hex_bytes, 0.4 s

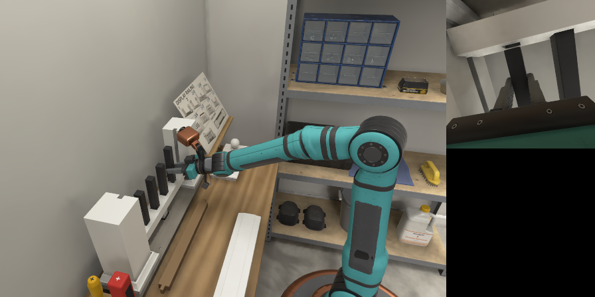R -219 724 970, -93 26 24, -25 0 -97, 26. Base. Camera 1637, -1 54 84, 100 1 0

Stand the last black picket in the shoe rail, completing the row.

8ED7FE84580A802802FF5800800800
